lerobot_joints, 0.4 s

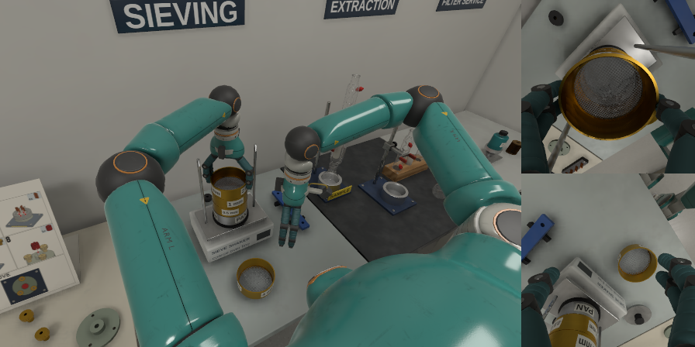R joints 116 55 -83 119 -77 80 127, 383 -66 190, -1 2 -100, -77 64 2, 116, tips 0 -67 145, 12 66 147, -12 66 147. L joints 118 35 -84 66 -74 89 -79, 564 21 225, 0 -1 -100, -72 -70 0, 97, tips 0 59 146, 12 -56 147, -12 -56 147. Torso joints 443. Base. Camera 12 249 729, 67 -40 -63, -49 -87 4
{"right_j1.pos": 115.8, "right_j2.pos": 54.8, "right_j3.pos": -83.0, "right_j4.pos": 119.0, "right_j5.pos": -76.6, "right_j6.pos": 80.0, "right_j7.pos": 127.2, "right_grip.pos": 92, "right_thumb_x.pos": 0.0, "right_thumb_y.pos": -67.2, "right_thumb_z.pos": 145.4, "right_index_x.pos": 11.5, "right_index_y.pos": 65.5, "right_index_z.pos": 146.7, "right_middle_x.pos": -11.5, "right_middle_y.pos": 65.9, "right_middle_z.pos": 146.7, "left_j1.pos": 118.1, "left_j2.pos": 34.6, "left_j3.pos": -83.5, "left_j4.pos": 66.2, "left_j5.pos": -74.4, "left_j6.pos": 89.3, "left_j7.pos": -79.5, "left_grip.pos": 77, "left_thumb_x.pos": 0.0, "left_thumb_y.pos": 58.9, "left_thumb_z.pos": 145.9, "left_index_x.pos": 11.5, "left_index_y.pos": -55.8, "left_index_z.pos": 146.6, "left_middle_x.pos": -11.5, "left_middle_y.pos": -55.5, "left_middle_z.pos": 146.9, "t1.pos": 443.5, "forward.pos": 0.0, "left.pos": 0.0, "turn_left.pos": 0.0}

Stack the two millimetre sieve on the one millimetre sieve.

{"right_j1.pos": 113.4, "right_j2.pos": 44.6, "right_j3.pos": -85.5, "right_j4.pos": 115.6, "right_j5.pos": -82.5, "right_j6.pos": 76.8, "right_j7.pos": 131.2, "right_grip.pos": 92, "right_thumb_x.pos": 0.0, "right_thumb_y.pos": -67.6, "right_thumb_z.pos": 145.4, "right_index_x.pos": 11.5, "right_index_y.pos": 65.9, "right_index_z.pos": 146.6, "right_middle_x.pos": -11.5, "right_middle_y.pos": 65.9, "right_middle_z.pos": 146.6, "left_j1.pos": 118.2, "left_j2.pos": 34.6, "left_j3.pos": -83.6, "left_j4.pos": 66.5, "left_j5.pos": -74.6, "left_j6.pos": 89.3, "left_j7.pos": -79.3, "left_grip.pos": 82, "left_thumb_x.pos": 0.0, "left_thumb_y.pos": 62.7, "left_thumb_z.pos": 145.8, "left_index_x.pos": 11.5, "left_index_y.pos": -59.4, "left_index_z.pos": 146.7, "left_middle_x.pos": -11.5, "left_middle_y.pos": -59.3, "left_middle_z.pos": 147.0, "t1.pos": 443.3, "forward.pos": 0.0, "left.pos": -0.1, "turn_left.pos": 0.0}
